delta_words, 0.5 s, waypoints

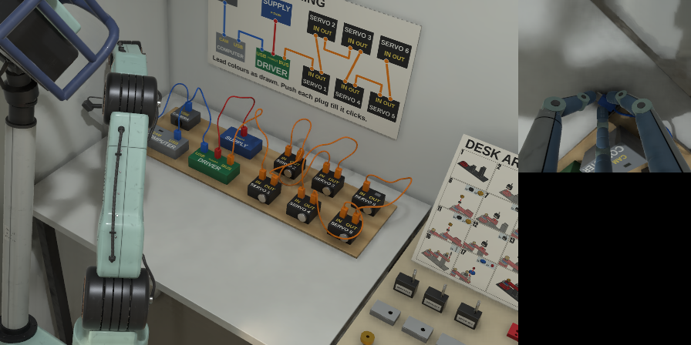R -283 1132 1444, -5 99 -12, 41 13 90, 18, tips 0 -23 146, 13 4 148, -14 4 148. Base. Camera 1152, 3 64 77, 100 -5 0

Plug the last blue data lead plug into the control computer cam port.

R left 11 down 1 near 30 cw 7 close 15t500499500i488498495m513499495
